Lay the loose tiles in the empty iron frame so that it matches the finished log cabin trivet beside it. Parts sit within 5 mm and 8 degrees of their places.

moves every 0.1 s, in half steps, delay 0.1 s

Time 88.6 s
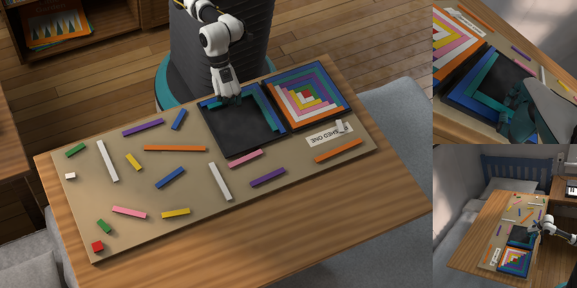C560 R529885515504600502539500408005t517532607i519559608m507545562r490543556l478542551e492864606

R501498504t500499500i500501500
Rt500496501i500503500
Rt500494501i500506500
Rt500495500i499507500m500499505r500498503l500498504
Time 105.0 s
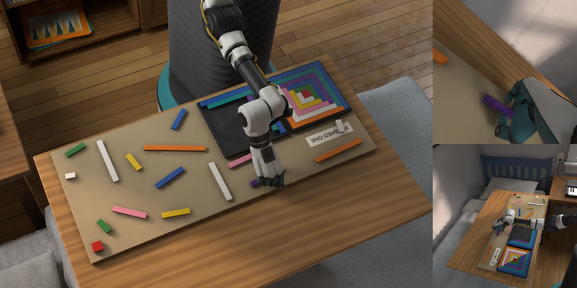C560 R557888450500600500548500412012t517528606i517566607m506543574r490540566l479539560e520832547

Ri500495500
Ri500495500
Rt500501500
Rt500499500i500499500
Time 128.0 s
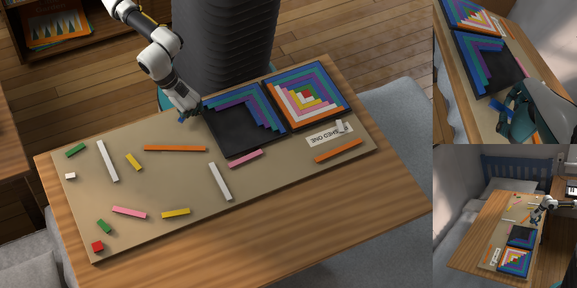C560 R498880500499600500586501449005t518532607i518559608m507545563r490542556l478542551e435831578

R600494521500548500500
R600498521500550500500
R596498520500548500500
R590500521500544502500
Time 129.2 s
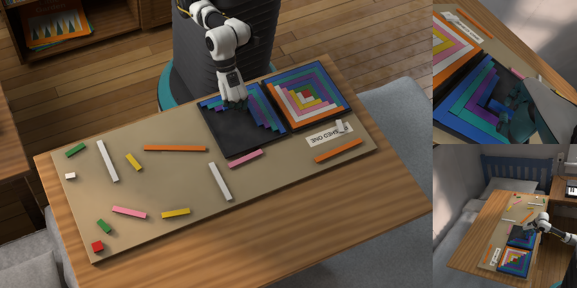C560 R533880507500600500543500410004t518533606i518559608m507545562r490542556l478542551e497864597

R500506502505500487500
R498516501510500478500
R496520501509500480500
R500518502
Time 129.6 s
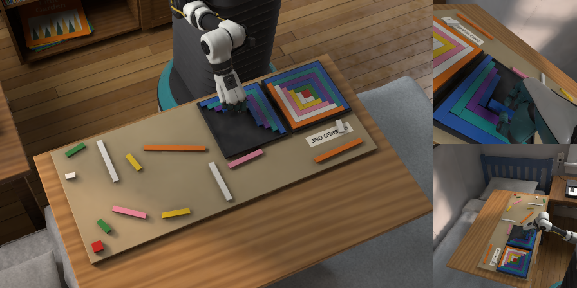C560 R533883507508600504543500410004t518533607i518559608m507545562r490542556l478542551e492864596

R501512502
R503506503
R501500504500500500500
R501498504t500504498i501494496
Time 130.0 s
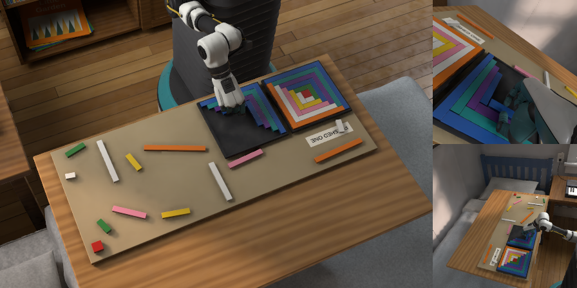C560 R533885507511599505543500410005t518533607i518559608m507545562r490542556l478542551e489864596

R501498504t500501499i500498499
R501498502t500499500i500501500
Rt500497500i500503500
Rt500494500i499505500
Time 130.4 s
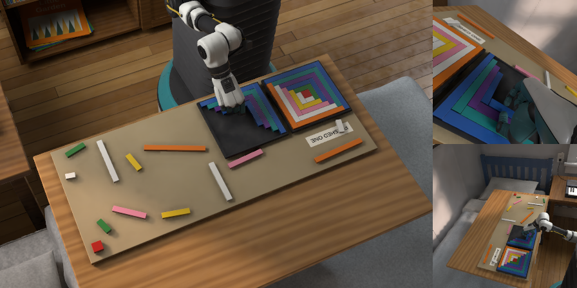C560 R533885508511599505543500410005t518532606i518560608m507545562r490542556l478542551e489864596

Rt500493502i499507500m500499505r500500503l500498504
Rt499494501m500498507r500499504l500499503
Rt499496500i500502499m500498507r500498507l501498505
Rm500500506r500500504l501500503
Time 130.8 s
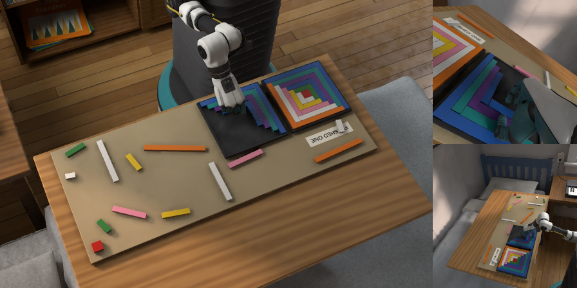C560 R533885508511599505543500410015t517525607i517567608m507543568r490542559l478541554e489864596

Rm500500505r500500504l500500503
Rr500500502l500500502
Rr500500502
Rr500500502l500500501
Rt500501500l500500501
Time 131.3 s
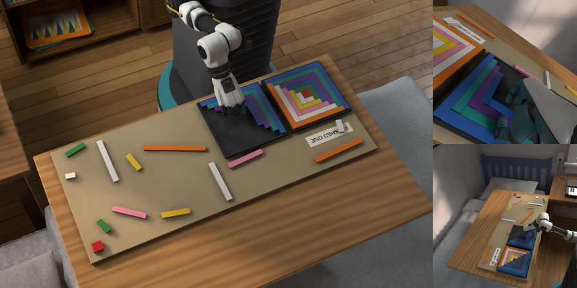C560 R533885508511599505543500410016t517524606i517567607m507543574r490541565l478540558e489864596

R500492502r500499501
R498484501
R483474494500498502500t500502500
R459468483497492503500l501499501
R427468471497486505500
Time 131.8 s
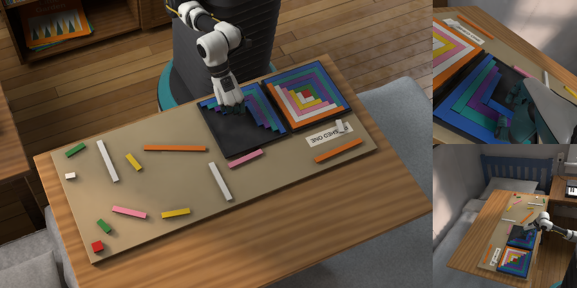C560 R532883507511599505544500410014t517525606i517567607m507543574r490540566l478540559e487863595

R398474462496480509500
R382482454493476511500
R374490452493474511500
R387498457494478509500
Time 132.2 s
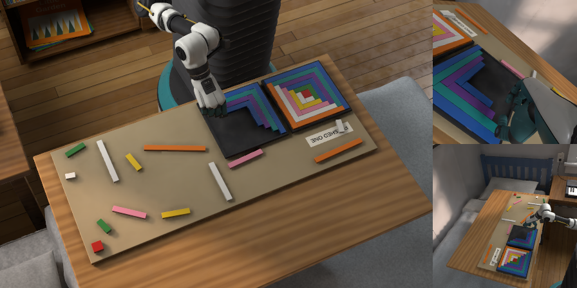C560 R514879500505600503554500416013t517527606i517567607m507543574r490540566l479539560e462854586

R414506466495482505500
R448508479495488503500
R477504492
hold
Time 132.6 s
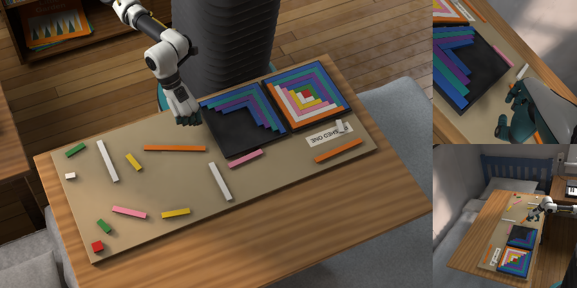C560 R496880493500600500564500423013t517527606i517567607m507543574r490540566l479539560e441839580

hold
hold
R502498500
B499497499
B499492499
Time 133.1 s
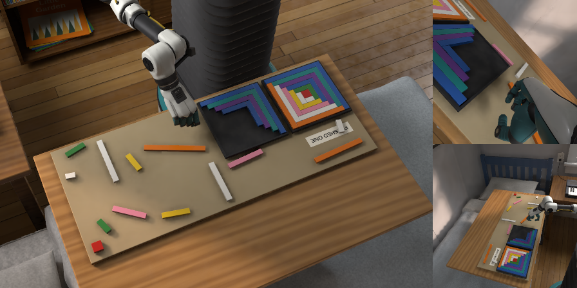C560 R495880493500600500565500424013t517527606i517567607m507543574r490540566l479539560e440838581

B498486500
B496481500
B495475500
B494470499
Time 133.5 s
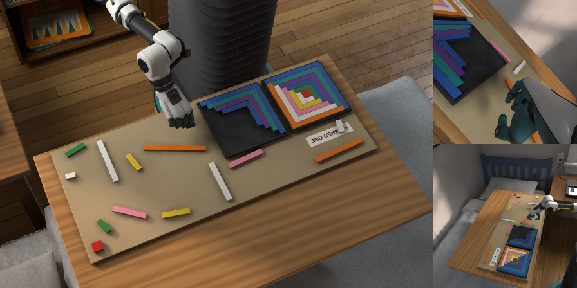C560 R490880491500600500565500424013t517527606i517567607m507543574r490540566l479539560e435838579

B493465499
B493462499
B492459500
B492456499
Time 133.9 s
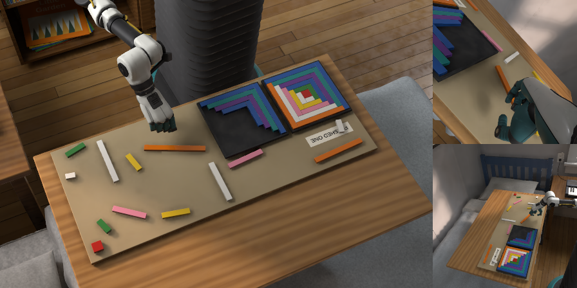C560 R476880487500600500564500423013t517527606i517567607m507543574r490540566l479539560e422838575

B491454499
B491452499
B490452499
B491452499
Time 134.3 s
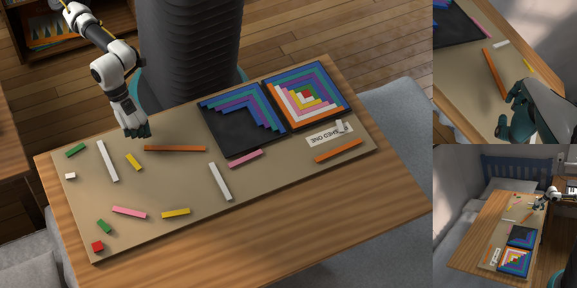C560 R458881481500600500564500423013t517527606i517567607m507543574r490540566l479539560e404838569

B491453499
B491454499
B491457499
B492460500
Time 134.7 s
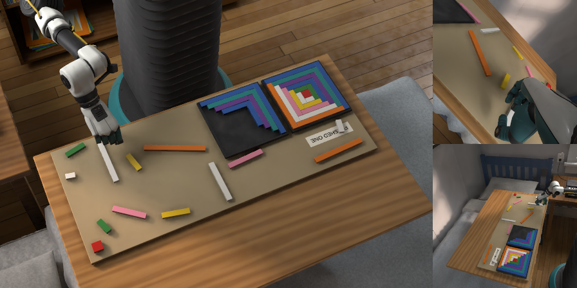C560 R439881475500600500564500423013t517527606i517567607m507543574r490540566l479539560e385838563

B493464500
B494467499
B495472499
B496478500
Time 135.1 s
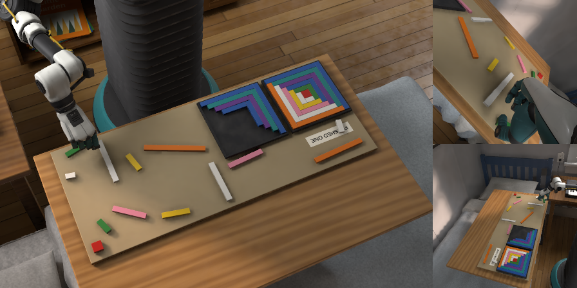C560 R424880470500600500564500423013t517527606i517567607m507543574r490540566l479539560e370838559

B497483500
B498489500
B499495500
hold
